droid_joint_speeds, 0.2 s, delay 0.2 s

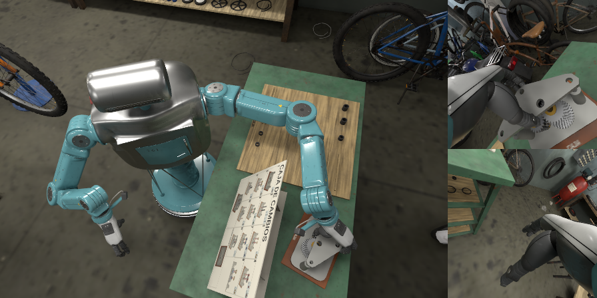R joints 31 42 -22 144 31 -107 48, 425 -226 17, -10 0 -100, 100 0 -10, 96, tips 15 -12 123, 21 106 124, 4 106 125. L joints 116 55 -96 77 62 -78 67, 661 455 144, 0 -1 -100, -73 -68 1, 71, tips 15 -3 125, 23 -89 126, 6 -89 125. Torso joints 169. Base. Camera 740 138 1026, -49 8 -87, 26 96 -6

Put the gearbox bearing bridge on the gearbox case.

[0.00, 0.00, 0.00, 0.00, 0.00, 0.00, 0.00, 0.00, 0.000, 0.000, 0.000, 0.000, 0.000, 0.000, 0.000, 0.000, 0.000, -0.01, 0.00, 0.00, 0.00, 0.00, 0.01, 0.01, 0.41, 0.000, 0.000, 0.000, 0.000, 0.000, 0.000, 0.000, 0.000, 0.000, 0.000, 0.000, 0.000, 0.00]
